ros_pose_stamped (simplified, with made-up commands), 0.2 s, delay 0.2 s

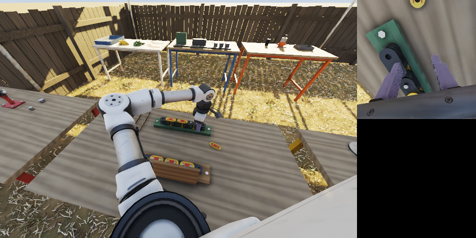R 648 -283 103, 1 -1 -100, -75 66 -1, 50. Base. Camera 247 -25 618, 67 -22 -71, -31 -95 0
pose: {position: {x: 0.6475, y: -0.2828, z: 0.1029}, orientation: {x: -0.409, y: 0.912, z: -0.006, w: 0.001}}
gripper: {position: 0.0500}
base: {forward: 0.0000, left: 0.0000, turn_left: 0.000}

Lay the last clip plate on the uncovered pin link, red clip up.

pose: {position: {x: 0.5624, y: -0.3430, z: 0.0686}, orientation: {x: -0.328, y: 0.945, z: -0.004, w: -0.001}}
base: {forward: 0.0000, left: 0.0002, turn_left: 0.000}
